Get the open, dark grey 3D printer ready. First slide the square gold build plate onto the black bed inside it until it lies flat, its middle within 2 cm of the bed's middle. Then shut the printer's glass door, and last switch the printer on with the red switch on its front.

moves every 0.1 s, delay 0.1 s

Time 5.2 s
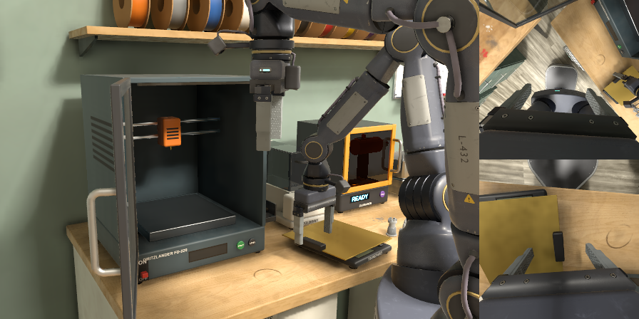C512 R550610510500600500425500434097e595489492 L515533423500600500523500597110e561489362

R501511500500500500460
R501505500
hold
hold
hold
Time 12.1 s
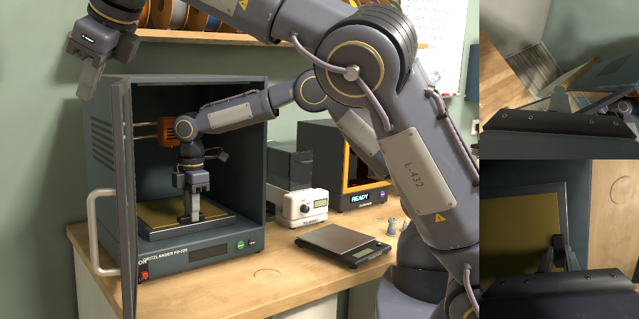C512 R472597509500600500553500415021e545515491 L443514414455581536517468593000e537499369

R501499500500500500529
hold
hold
hold
hold
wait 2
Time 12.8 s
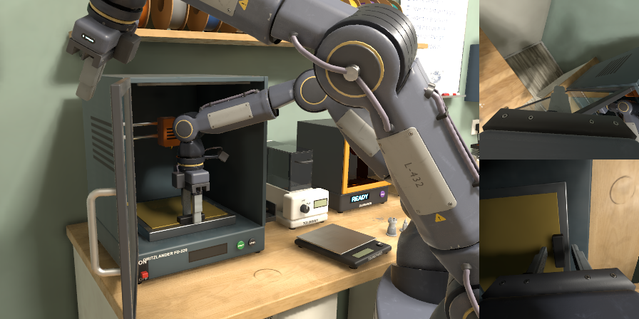C512 R472597509500600500553500415050e545515491 L443514414455581536517468593000e537499369

hold
R501498500
R501489500503500503500
R503479498506500505500
R514476489508501505500
R528482479507502504500
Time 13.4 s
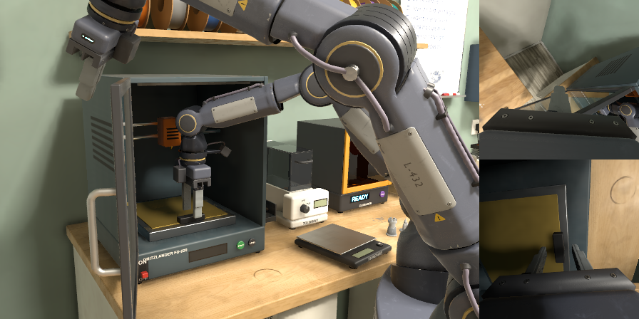C512 R473591509496600505553507415050e548512489 L443514414455581536517468593000e537499369

R539488471504503503500
R545493468502504502500
R549496469501504501500 L501499500
R552497473501504501500
R555497483500504501500
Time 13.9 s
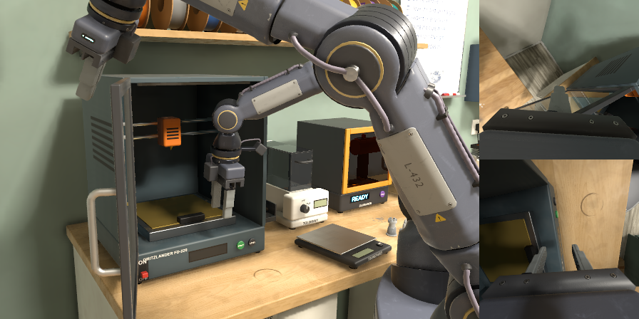C512 R494587494492599512547515413050e567496482 L443514414455581536517468593000e537499369

R558496493499504501500
R559495503499503501500
R559495509500503501500
R558495514500503500500
R555495518499503500500
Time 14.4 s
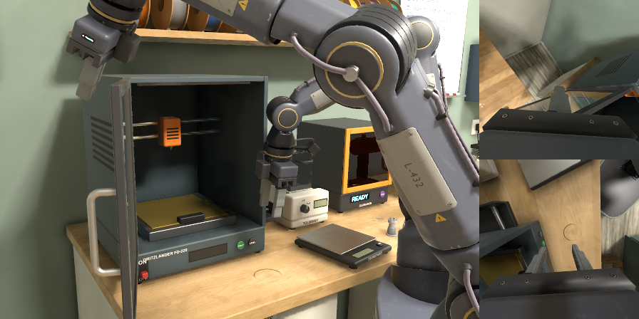C512 R523585493489599512541516410050e594489489 L443514414455581536517468593000e537499369

R553494521499502500500
R550494522499502500500
R541496519500502500500
R529497515
R516498508e517508509
